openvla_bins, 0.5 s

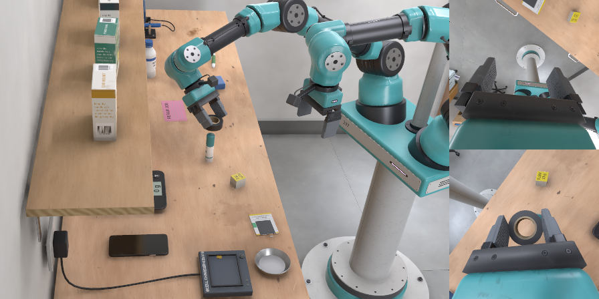R -31 -93 1924, 53 84 7, -60 44 -67, 59. L 228 -70 1598, -8 80 59, -48 -55 68, 94. Camera 1200, 8 -80 -59

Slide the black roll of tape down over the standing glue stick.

125 139 112 127 138 135 134 128 128 128 128 128 128 255
